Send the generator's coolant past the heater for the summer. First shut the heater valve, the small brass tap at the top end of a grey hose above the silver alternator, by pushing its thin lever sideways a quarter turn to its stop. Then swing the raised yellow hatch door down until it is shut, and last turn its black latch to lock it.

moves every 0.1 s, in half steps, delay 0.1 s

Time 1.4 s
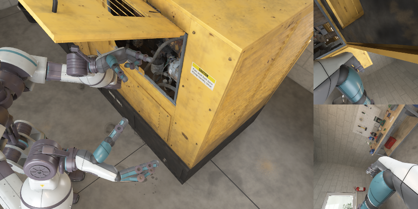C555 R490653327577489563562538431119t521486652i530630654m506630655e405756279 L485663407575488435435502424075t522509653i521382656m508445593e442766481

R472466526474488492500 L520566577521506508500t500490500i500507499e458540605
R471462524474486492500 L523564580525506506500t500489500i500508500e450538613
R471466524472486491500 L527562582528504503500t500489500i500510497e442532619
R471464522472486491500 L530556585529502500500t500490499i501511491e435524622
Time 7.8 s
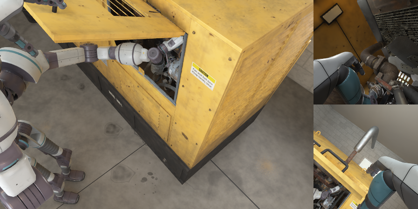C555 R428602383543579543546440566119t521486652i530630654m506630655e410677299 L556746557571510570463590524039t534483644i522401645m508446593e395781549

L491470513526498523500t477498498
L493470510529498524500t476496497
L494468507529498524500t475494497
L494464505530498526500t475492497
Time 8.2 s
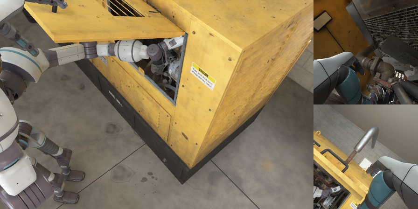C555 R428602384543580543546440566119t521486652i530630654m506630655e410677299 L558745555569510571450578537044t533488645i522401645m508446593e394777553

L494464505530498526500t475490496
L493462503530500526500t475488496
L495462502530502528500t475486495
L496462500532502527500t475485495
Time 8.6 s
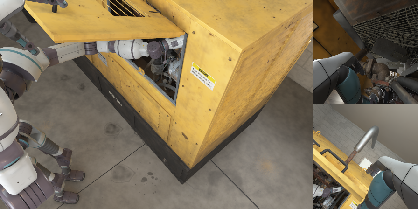C555 R428602385543580543545440566119t521486652i530630654m506630655e410677299 L560745554567511573438563547046t533490645i522401645m508446593e395770556

L498464496532502527500t475484494
L502470490530504528500t477483494
L505470487530504528500t477482493e508430518
L507470486530506528500t477481493e511430515
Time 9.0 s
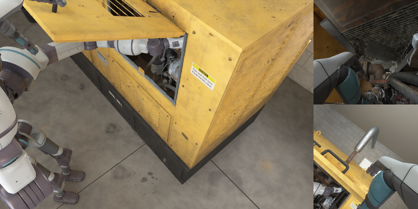C555 R427602385543580543545440566119t521486652i530630654m506630655e410677299 L561746552566511574430543557046t532490645i522401645m508446593e395762559

L508472483530506528500t477480492e512436508
L511472480530508528500t477480492e515438504
L513478474530508528500t477481492e516442501
L514480474529508524500e519448498
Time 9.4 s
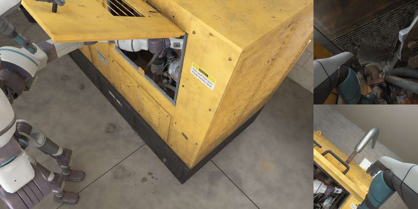C555 R426602386543580543545440566119t521486652i530630654m506630655e410677299 L562747551566511575425521563044t532488645i522401645m508446593e397752560

L514474474521506517500
L511472475t476480491
L505484482
L499498487
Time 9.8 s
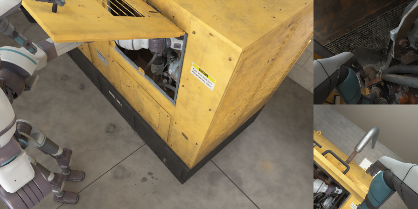C555 R426602386543580543545440566119t521486652i530630654m506630655e410677299 L562748551565511575424509564044t532488645i522401645m508446593e398747561

L493512490
L491520489508506503500t481484492
L486512480
L479496468t491489493
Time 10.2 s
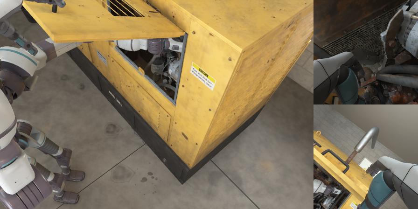C555 R427602385543580543546440566119t521486652i530630654m506630655e410677299 L560754553566510574425507566034t516478642i522401645m508446593e395749562

L473482455t494493496
L469484461t508508505
L470488463t512512507
L472488469t511511506
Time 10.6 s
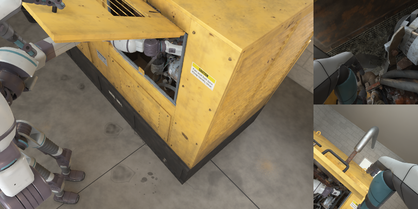C555 R427603384543579543546440566119t521486652i530630654m506630655e411678299 L554752544567509574426506567030t513474640i522401645m508446593e393748564

L485490481
hold
L499492498t501501500
hold
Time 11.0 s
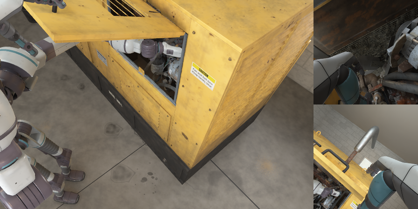C555 R427603384543580543546440566119t521486652i530630654m506630655e411678299 L551751541567509574426506567038t522482644i522401645m508446593e391748565

hold
hold
L501494502
L501492502
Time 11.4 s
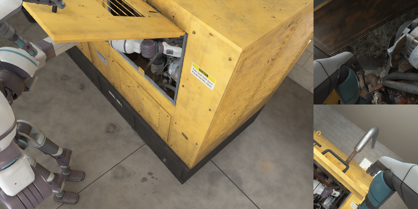C555 R427603384543580543546440566119t521486652i530630654m506630655e411678299 L551751541567509574426506567038t522482644i522401645m508446593e391748565

hold
hold
hold
hold
R495498498 L481512491495508502500t499503505i499497505
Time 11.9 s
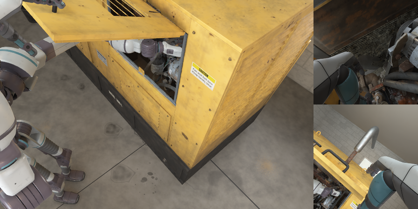C555 R427602384543580543545440566119t521486652i530630654m506630655e411677299 L551750541567509574426506567038t522482644i522401645m508446593e391748565

R491496495 L461526478488516503500t499505508i499497508
R489496494 L447534471484522503500t499507508i500491508
R486496493 L446536463480526505500t499510505
R488496492 L449538460478528506500t500511502i500488502
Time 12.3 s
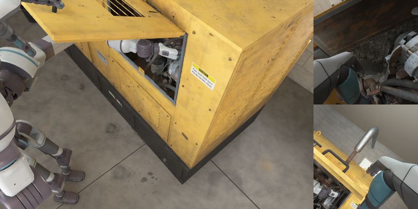C555 R426602383543580543546440566119t521486652i530630654m506630655e410677298 L545756536574515566433509573046t521488651i521396653m508446593e384747569

R490496492 L453538455477528506500t499512500i500488500
R491496491500502500500 L458536456475528507500t502513500i500488500
R490496492 L459530453475528507500t501511500i500492500
R486496493501500497500 L456526447473526508500t501511499i500491499
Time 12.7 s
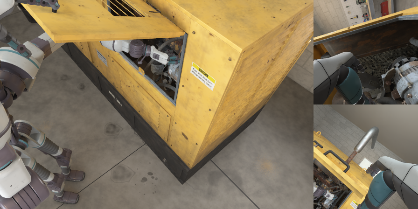C555 R424602381543579543546440565119t521486652i530630654m506630655e409677297 L535764526584528546448520583068t521502653i521381655m508446593e374746574

R486494493 L454528446473526508500t500508498i500493498
R491494495504500498500 L453528440473526508500t500505499
R498496501504500498500 L452528438474524510500
R504500505504500498500 L450532433472524511500
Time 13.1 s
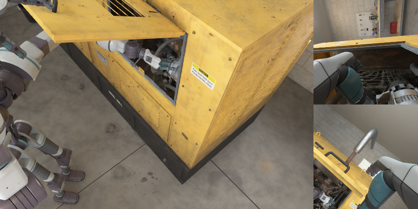C555 R421600380544578544545438564119t521486652i530630654m506630655e408677296 L526770514589540523462534586083t522513652i521374654m508446593e367745577

R505502506505500498500 L449536431470522511500
R502508505 L444542431471520513500
R501512502 L444544431472518515500
R500512500 L448546438474514514500
